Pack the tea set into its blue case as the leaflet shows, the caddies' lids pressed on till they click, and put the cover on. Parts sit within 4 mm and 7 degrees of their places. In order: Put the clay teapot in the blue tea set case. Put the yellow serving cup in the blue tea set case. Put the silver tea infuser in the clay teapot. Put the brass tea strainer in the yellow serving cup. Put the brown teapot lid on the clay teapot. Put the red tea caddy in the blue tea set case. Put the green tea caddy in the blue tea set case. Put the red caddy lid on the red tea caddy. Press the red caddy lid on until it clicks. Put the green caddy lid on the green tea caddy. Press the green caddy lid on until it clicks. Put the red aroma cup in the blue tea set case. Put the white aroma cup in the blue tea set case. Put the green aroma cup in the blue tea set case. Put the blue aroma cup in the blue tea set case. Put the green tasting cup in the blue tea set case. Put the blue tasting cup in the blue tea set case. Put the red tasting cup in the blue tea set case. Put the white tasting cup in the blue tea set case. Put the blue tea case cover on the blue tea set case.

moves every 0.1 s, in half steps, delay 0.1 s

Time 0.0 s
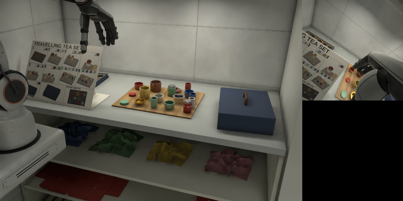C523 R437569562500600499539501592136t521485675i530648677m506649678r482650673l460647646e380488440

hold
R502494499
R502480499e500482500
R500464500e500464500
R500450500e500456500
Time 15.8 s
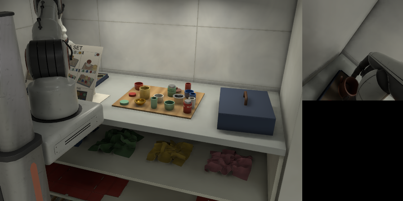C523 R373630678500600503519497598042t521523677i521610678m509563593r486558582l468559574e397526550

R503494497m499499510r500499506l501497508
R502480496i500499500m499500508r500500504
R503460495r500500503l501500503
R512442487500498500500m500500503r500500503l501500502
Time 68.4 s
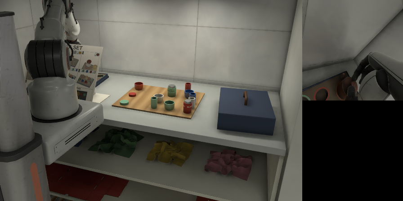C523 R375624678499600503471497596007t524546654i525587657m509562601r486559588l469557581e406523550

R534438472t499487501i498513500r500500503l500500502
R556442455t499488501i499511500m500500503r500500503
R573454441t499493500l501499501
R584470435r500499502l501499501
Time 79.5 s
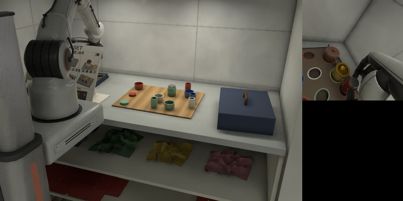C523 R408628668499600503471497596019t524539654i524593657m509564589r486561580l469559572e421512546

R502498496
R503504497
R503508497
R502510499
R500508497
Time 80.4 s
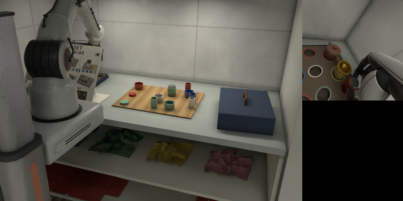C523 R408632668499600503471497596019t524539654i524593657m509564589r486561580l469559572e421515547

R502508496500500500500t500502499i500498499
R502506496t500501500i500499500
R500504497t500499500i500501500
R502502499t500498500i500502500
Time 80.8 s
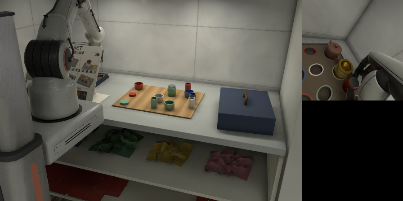C523 R408634668499600503471497596020t524538655i524594657m509564589r486561580l469559572e421516548

R502500499t500498500i500502500
Rt500497500i500503500
Rt500497500i500504500m500499502r500499501l500499501
Rm500499507r500497504l501497504
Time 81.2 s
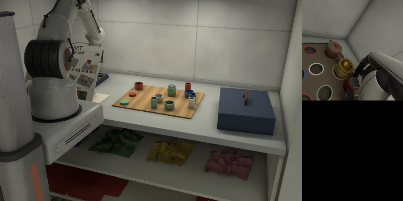C523 R408635668499600503471497596024t524535654i524597657m509564589r486561580l469559572e421516548

Rm500499508r500499504l500498504
Ri499501499m500500509r500498509l501498508
R500496497m500500508l501499506
R500480497m500499507r500500505l501500503
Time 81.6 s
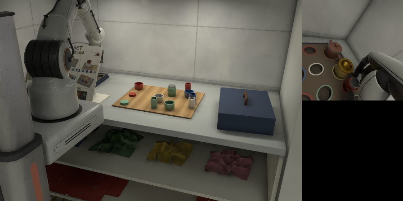C523 R408635668499600503471497596027t524533654i524599656m509563599r486558588l469556579e421516548

R503462495t499499500i500502500r500500503l501500502
R521446485t499497503i499503503r500500503l500500503
R542444472m500500501
R565450459r500499502l500500502
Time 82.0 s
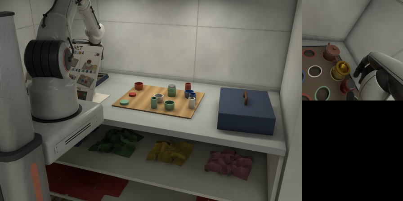C523 R413625665499600503471497596030t523531657i523603658m509562605r486558593l469556584e423509544

R584466448
R596478440
R596486440
R598492439
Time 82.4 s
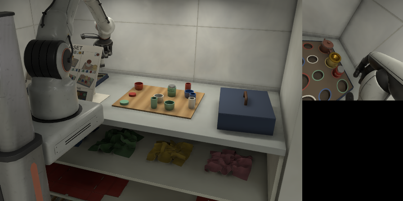C523 R429620655499600504471496596031t523530657i523603659m509562605r486557594l469556585e431499536

R598496439
R595498439
R595500439
R595500439
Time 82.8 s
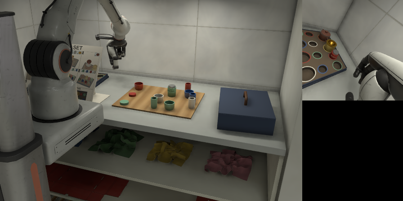C523 R449619643499600504471496596031t523530657i523603659m509562605r486557594l469556585e440495529

R596500437
R598500439
R596500440
R598500439
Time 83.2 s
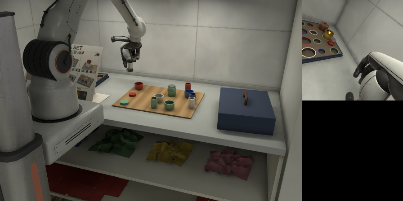C523 R470619630499600504471496595031t523530657i523603659m509562605r486557594l469556585e448493523

R598500439
R595502439
R595502439
R596500440
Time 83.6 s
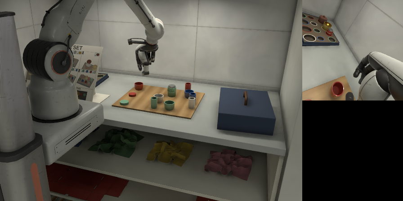C523 R491619617499600504470496595031t523530657i523603659m509562605r486557594l469556585e457494518

R596498440
R592500441
R589504444
R578512450
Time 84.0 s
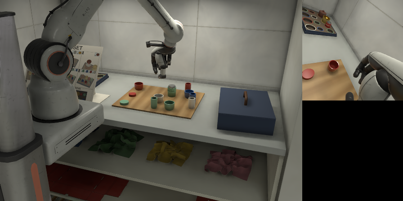C523 R514619603499600504471496595031t523530657i523603659m509562605r486557594l469556585e467497513

R563518460
R541522474
R520524486
R505516493
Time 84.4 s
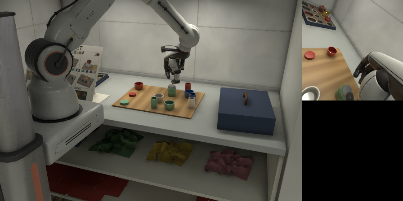C523 R523623597498600503471496595031t523530657i523603659m509562605r486557594l469556585e473501512

hold
hold
R497496500499500498500
hold
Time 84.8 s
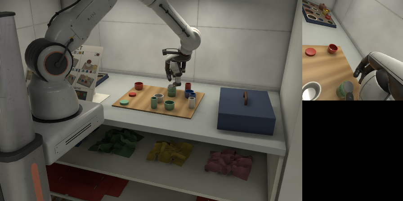C523 R524625596499600503471497596031t523530657i523603659m509562605r486557594l469556585e473502512

hold
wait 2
R497498500
hold
R496498498
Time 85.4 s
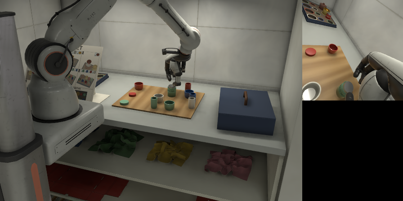C523 R524625597499600502471497596031t523530657i523603659m509562605r486557594l469556585e473501513

hold
hold
hold
R500504497
R502512496
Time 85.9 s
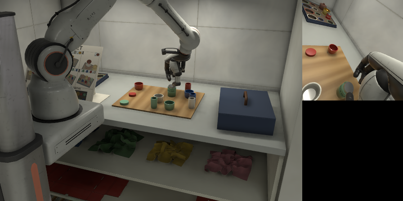C523 R523625597499600502471497596031t523530657i523603659m509562605r486557594l469556585e473501513

R502520496
R500522497
R500524497
R499524498t501503497i501497497
